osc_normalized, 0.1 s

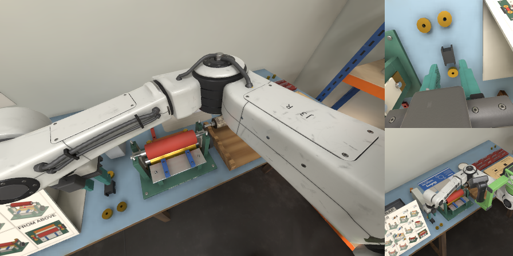R 737 359 78, 0 0 -100, 6 100 0, 35. Base. Head -25 50. Camera 512 163 466, 58 -27 -76, -43 -91 0

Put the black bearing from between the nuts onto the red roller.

[-0.001, 0.002, -0.010, 0.000, 0.000, 0.000, 0.25, 0.000, 0.000, 0.000, 0.000, 0.000]
